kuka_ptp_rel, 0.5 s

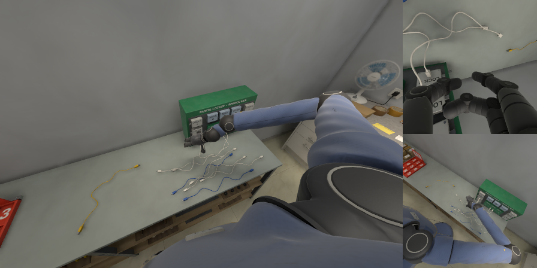R joints 67 63 -97 126 -26 -37 39, 688 -191 215, 57 36 -74, -6 92 40, 0, tips 0 -28 170, 15 13 178, -15 -25 119. Torso joints 930. Base. Head -24 47. Camera 129 -41 926, 62 -27 -73, -40 -92 0

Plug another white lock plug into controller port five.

PTP_REL {A1 -1.51, A2 -8.99, A3 -1.84, A4 -6.36, A5 2.04, A6 8.59, A7 -14.53}
